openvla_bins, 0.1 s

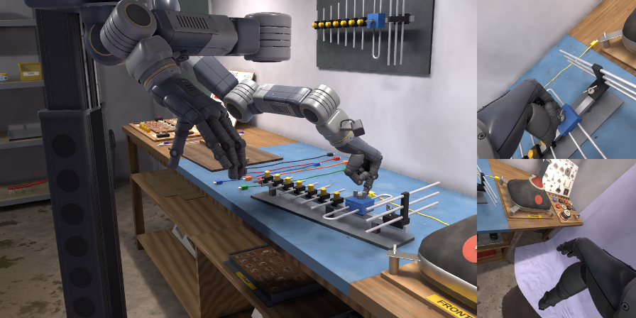R -51 9 739, 3 97 25, 91 8 -41, 96, tips 15 -12 123, 21 106 124, 4 106 125, -13 107 122, -28 104 102. L 294 72 1112, 3 97 25, -93 12 -36, 0, tips 21 -44 80, 17 -49 125, 6 -44 75, -10 -40 66, -23 -39 59. Base. Camera 452, -4 -97 -24

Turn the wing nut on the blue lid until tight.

128 128 128 128 128 128 255 128 128 128 128 128 128 128 128 128 128 128 128 128 128 128 125 128 126 128 128 128 0 128 128 128 128 128 128 128 128 128 128 128 128 128 128 128 128 128 128
